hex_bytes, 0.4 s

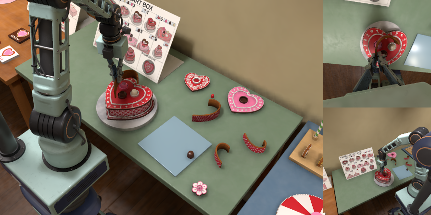R -175 915 984, 0 100 0, 95 -1 -32, 6. Base. Camera 1074, 0 74 67, 100 1 0

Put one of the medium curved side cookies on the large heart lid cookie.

81D70A9197EE7F16DAF2A800800800
